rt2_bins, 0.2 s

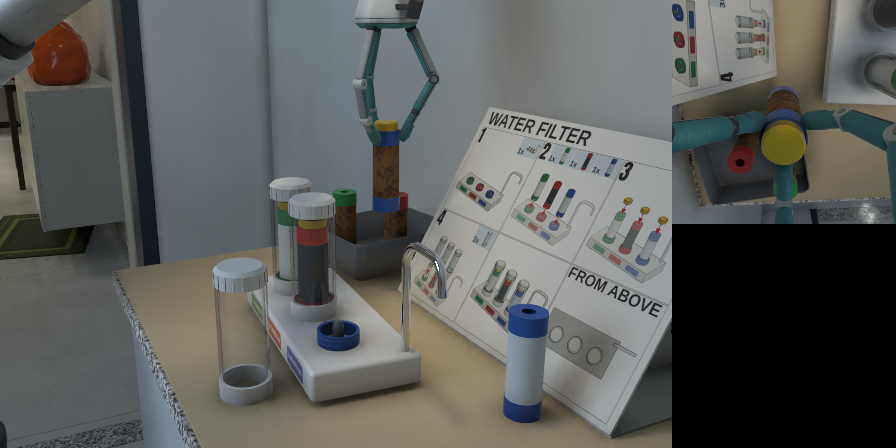R 642 -153 237, 0 -1 -100, -88 47 0, 33, tips 0 -23 198, 19 11 199, -20 12 199. Base. Camera 235 -1075 409, 32 90 -29, 94 -34 -1

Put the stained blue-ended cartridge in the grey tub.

0 131 160 111 130 128 100 228 128 128 128 128 128 128 129 129 128 128 128 128
